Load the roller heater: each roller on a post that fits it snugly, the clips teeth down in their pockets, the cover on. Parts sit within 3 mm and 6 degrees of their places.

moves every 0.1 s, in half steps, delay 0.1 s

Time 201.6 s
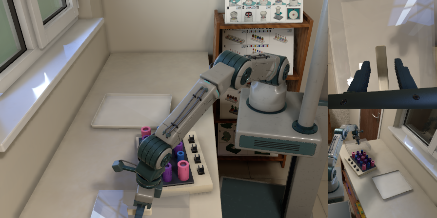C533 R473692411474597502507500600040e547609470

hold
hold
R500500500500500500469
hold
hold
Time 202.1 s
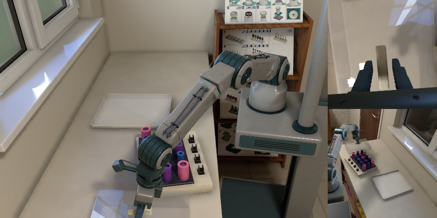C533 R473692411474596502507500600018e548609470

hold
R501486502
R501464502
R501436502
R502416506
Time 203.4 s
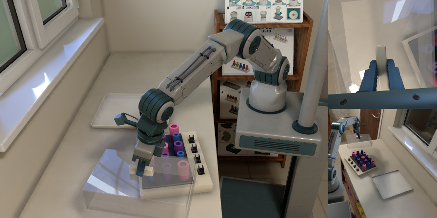C533 R477663426475597507529501596016e556586481

R513490555502532499500
R514496552502530499500e522478509
R512496553500530500500
R514498552500532500500
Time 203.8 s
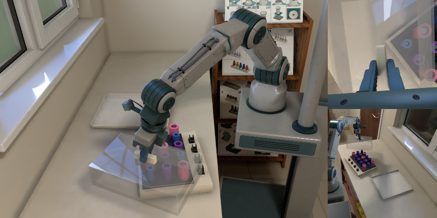C533 R479662436477597512547500588016e559582483

R512496553500532500500
R514498550500530500500
R512496551500530500500
R514496550500532500500
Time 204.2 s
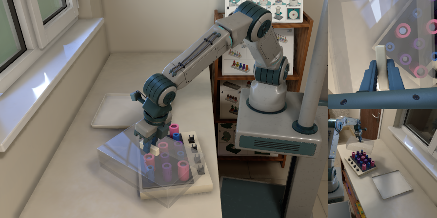C533 R483662448481597517568501573016e563577486

R514496550500532500500
R514498550502530499500
R514498552502530499500
R514498552500532500500
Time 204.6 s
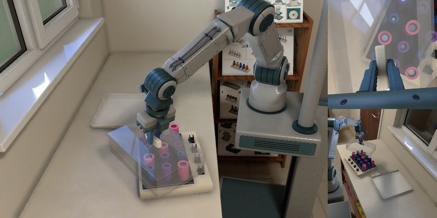C533 R485662458485597521582500557016e565574488

R515496554500532500500
R515496554500532500500
R513498555500530500500
R514498557500530500500
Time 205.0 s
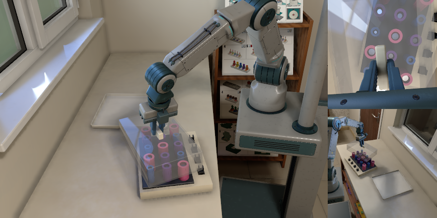C533 R489662470491597524594500534016e567570492

R514500557502530499500
R515502554502528499500
R512502538500520500500
R507500519
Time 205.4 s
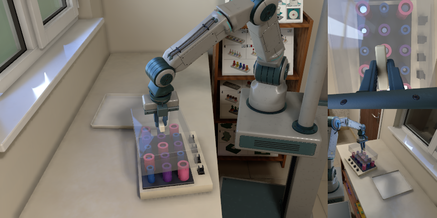C533 R492663481496597526599500513016e568568495

hold
hold
hold
R499508503
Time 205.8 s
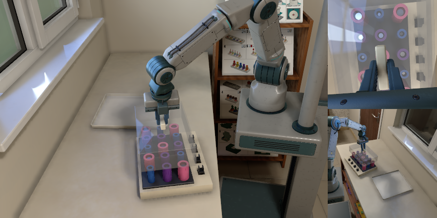C533 R492663483497597525599500512016e568568496

R497522503501500502500
R497542503
R500556500
R500562500
